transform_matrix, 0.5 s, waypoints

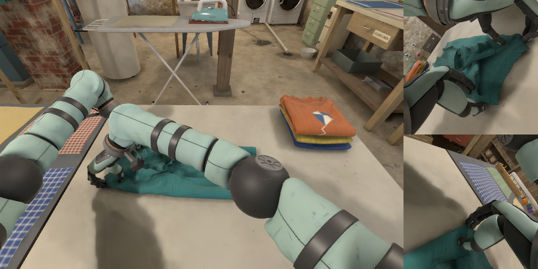R 495 242 14, 0 0 -100, -26 97 0, 29, tips 12 19 104, 18 60 105, 4 60 105. L 627 219 15, 0 -1 -100, 42 91 0, 29, tips 13 -18 105, 17 -60 105, 3 -59 105. Base. Head 0 28. Camera 224 1 452, 72 0 -69, 0 -100 0
right matrix: -0.965 -0.261 0.004 0.495 -0.261 0.965 -0.004 0.242 -0.003 -0.005 -1.000 0.014; gripper: 0.029; thumb: 0.012 0.019 0.104; index: 0.018 0.060 0.105; middle: 0.004 0.060 0.105
left matrix: -0.906 0.422 0.002 0.627 0.422 0.906 -0.005 0.219 -0.004 -0.004 -1.000 0.015; gripper: 0.029; thumb: 0.013 -0.018 0.105; index: 0.017 -0.060 0.105; middle: 0.003 -0.059 0.105
base: 0.000 0.000 0.000
head: 0.000 0.497

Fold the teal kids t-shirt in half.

right matrix: -0.965 -0.261 0.000 0.496 -0.261 0.965 -0.004 0.242 0.001 -0.003 -1.000 0.010; gripper: 0.021; thumb: 0.012 0.023 0.105; index: 0.018 0.056 0.105; middle: 0.004 0.055 0.105
left matrix: -0.907 0.422 -0.001 0.627 0.422 0.907 -0.001 0.218 0.000 -0.001 -1.000 0.011; gripper: 0.019; thumb: 0.013 -0.024 0.105; index: 0.018 -0.055 0.106; middle: 0.004 -0.055 0.106
